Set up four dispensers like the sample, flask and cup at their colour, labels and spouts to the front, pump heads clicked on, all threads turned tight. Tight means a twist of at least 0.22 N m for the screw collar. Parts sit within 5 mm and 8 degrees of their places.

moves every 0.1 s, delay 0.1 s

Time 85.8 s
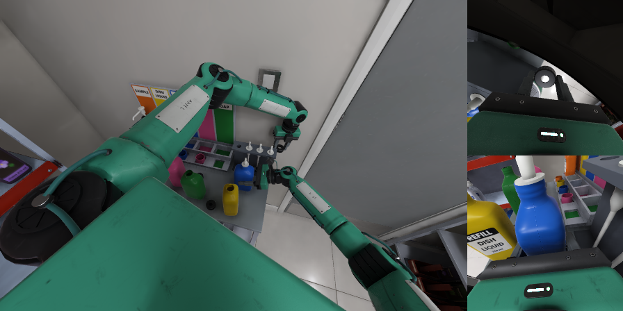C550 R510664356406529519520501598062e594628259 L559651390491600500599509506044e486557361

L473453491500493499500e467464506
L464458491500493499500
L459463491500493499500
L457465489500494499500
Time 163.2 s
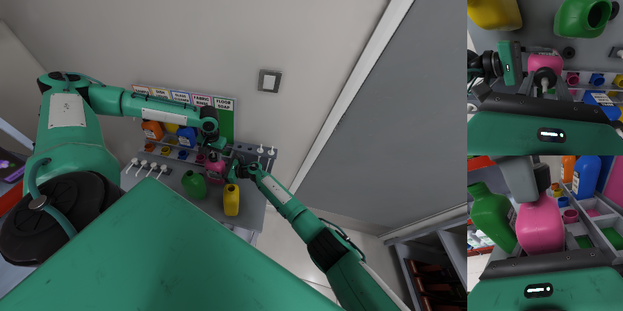C550 R476664366408529527528500596062e569628270 L480643364499600501407499537043e394557348

L500499498500500500510
hold
hold
hold
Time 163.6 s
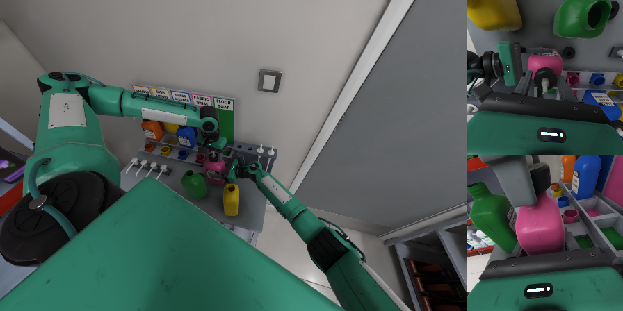C550 R476664366408529527528501596062e569627270 L480643364499600500408499538053e394557348

L500499499500496500500
L500499499500478500500
L500498499500459500500
Re498500501 L500498498500448500500e501500500
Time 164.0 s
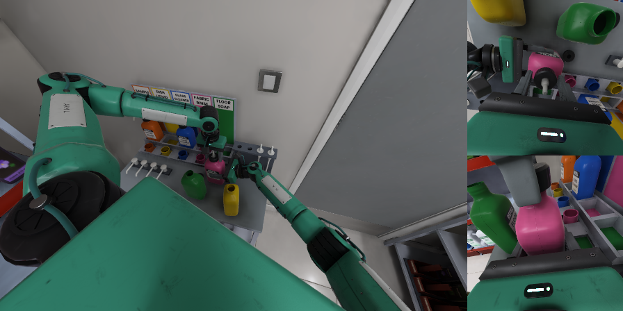C550 R476664366408529527528501596062e569627270 L480643364499600500404499527053e394558348

L500499498500446500500
L501499499500446500500
L500499499500446500500e501502502
L500499499501446500500
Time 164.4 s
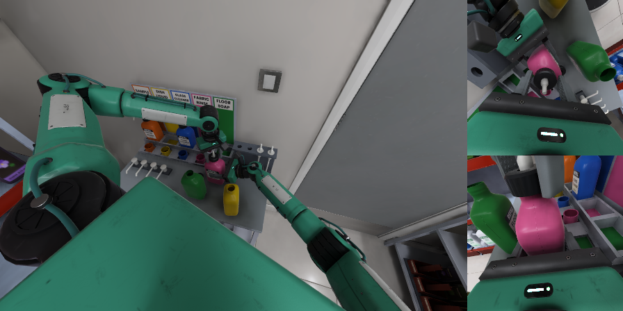C550 R476664366408529527528501596062e569627270 L480642364500600499417499445053e394558348

L500499498501446500500
L501499498500446500500e500500502
L501499498500446500500
L501498499500446500500
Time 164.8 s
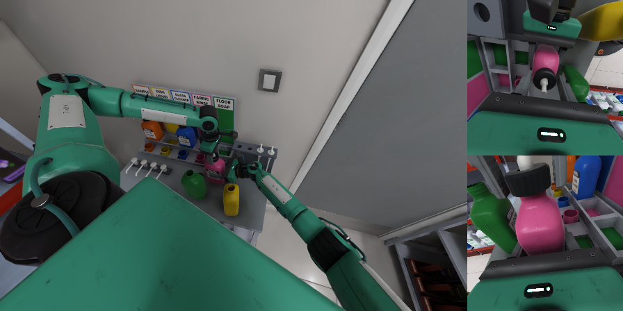C550 R476663366408529527528501596062e570627270 L480642364500600500480500402053e394558347

L500499499500446500500
L500499498500445500500e500500501
L500499498500446500500
L501498499500446500500
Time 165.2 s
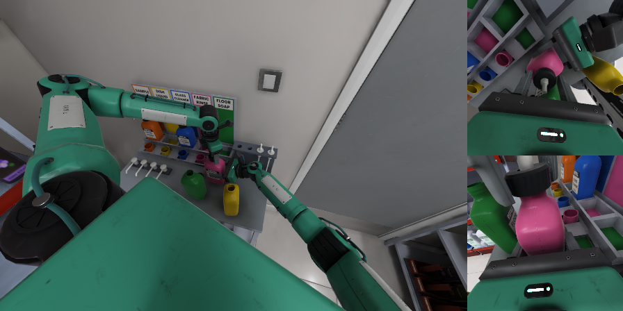C550 R476663366408529527528501596062e570627270 L480642364500600500555500416053e394559347

L500499499500446500500
L500499499500446500500e501500501
L500499498500446499500
L501498499501446499500
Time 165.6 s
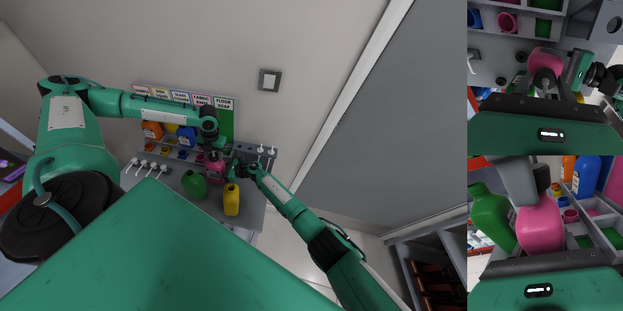C550 R476663366408529527528501596062e570627270 L480642364500600499598500478053e393559347

L500499498500446500500
L500499498500446500500e502501501
L500499499500449500500
L501499499500467500500
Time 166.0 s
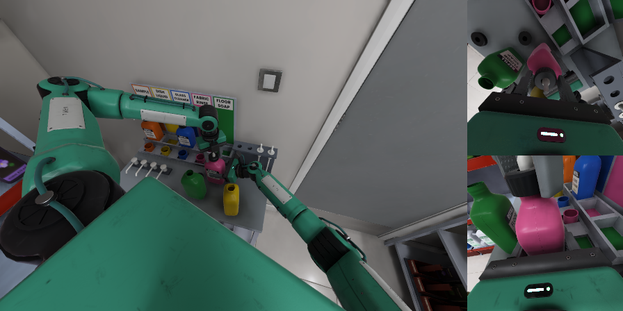C550 R477663366408529527528501596062e570627270 L480642364500600500585500553053e393560347

L500499498500487500500
hold
L500499499500500500486
L501499499
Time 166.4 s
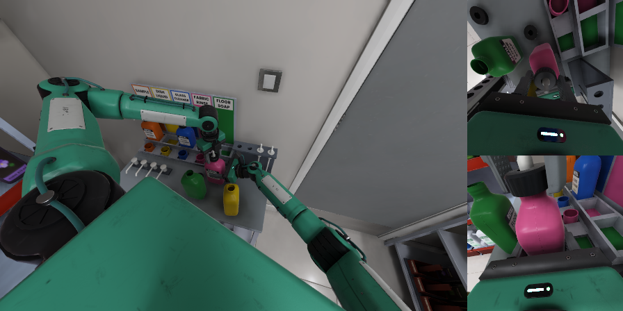C550 R476663366408529527528501596062e570627270 L480642364500600500573500569052e393560347

hold
hold
L500499498500504500500
L500499498500522500500
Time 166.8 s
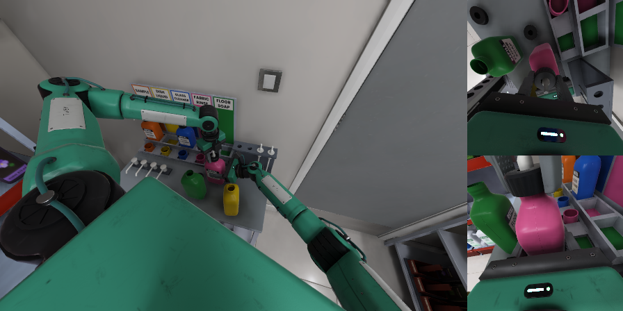C550 R477663366408529527528501596062e570627270 L480642364500600500573500568044e393560347

L500499498500541500500e500497501
L501499499500552500500
L501499499500554500500
L501499499500554500500
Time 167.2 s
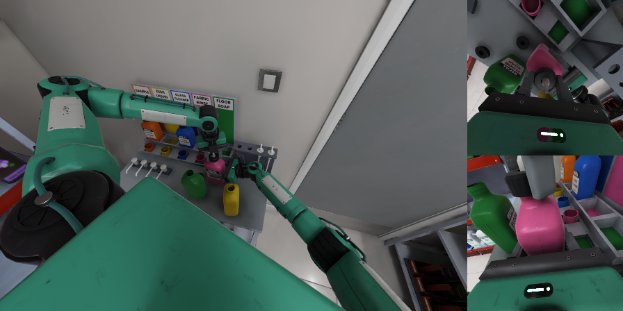C550 R477663366408529527528501596062e570627270 L480642364500600500599500517044e393560347

L500499498500554500500e500498501
L500499498500554499500
L501499498500555499500
L501499499500555500500e501497502
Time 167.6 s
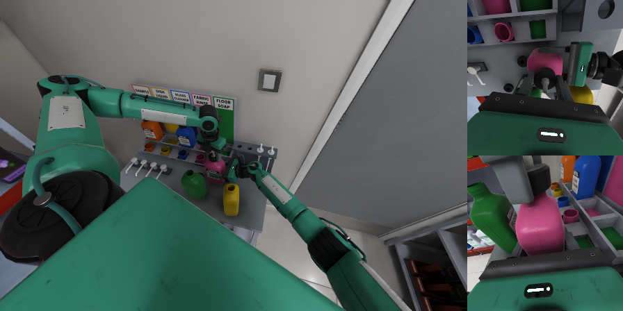C550 R477663366408530527528501596062e570627270 L480642364500600499582500443044e393559347

L501499499500554500500
L501499499500554499500
L501499498500554499500
Re498499502 L500499498500554500500e501497501
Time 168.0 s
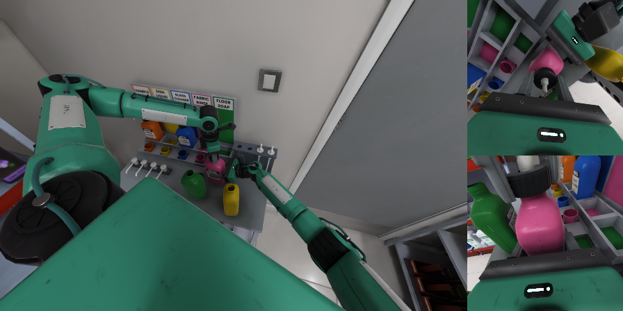C550 R477663366408529527528501596062e570627270 L480642364500600500518500402044e394559347

L500499498500554500500
L501499498500554500500
L501499498500554500500
L501499498500555500500e502498502
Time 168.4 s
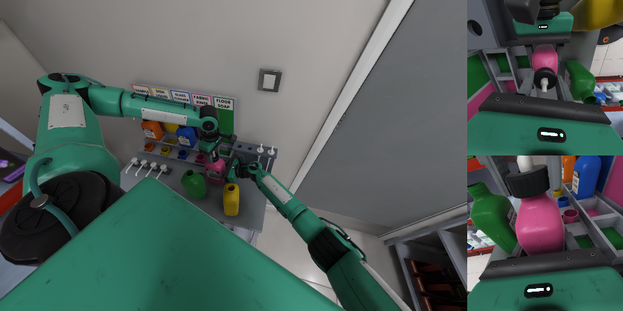C550 R477663366408529527528501596062e570627270 L480642364499600500444500417044e394558348

L500499499500555500500
L500499499500554500500
Re497500502 L500499498500554500500e501498501
L501499498500554500500
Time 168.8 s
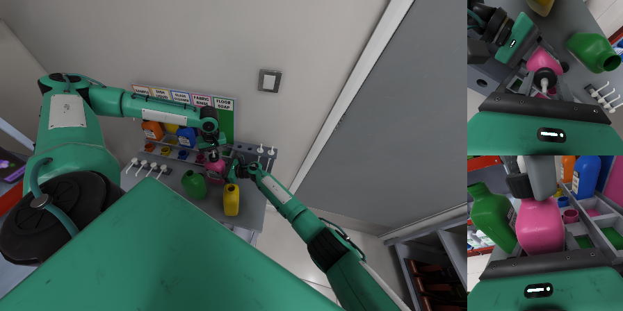C550 R476664366408529527528501596062e570627270 L480643364499600500404499471044e394558348

L501499498500551500510
L501499498500533500509
L500499499
L500499499500502500500
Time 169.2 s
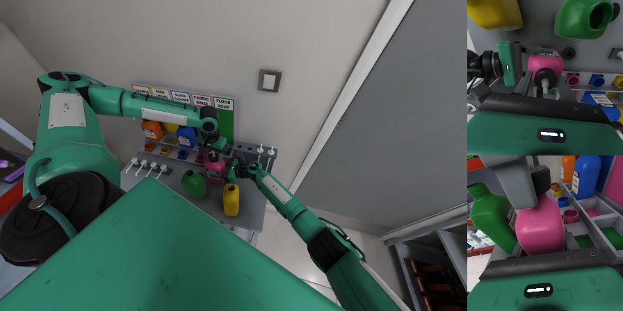C550 R476663366408529527528501596062e569627270 L480643364499600501407499536053e394557348

L500499499500496500500
L500499498500478500500
L500499498500459500500e500500500
L500499499500448500500
